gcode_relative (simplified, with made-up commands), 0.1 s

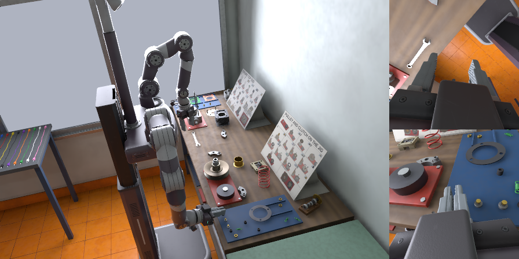R 270 -342 38, 92 25 -31, 26 -97 -1, 6. L 235 188 220, 1 0 -100, -87 -50 -1, 57. Base. Camera 31 -1407 1188, 13 84 -53, 97 -22 -11

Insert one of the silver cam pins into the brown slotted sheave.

T1 G91 G1 X0.1 Y-0.1 Z8.7 A0.0 B0.0 C0.0 S4.3
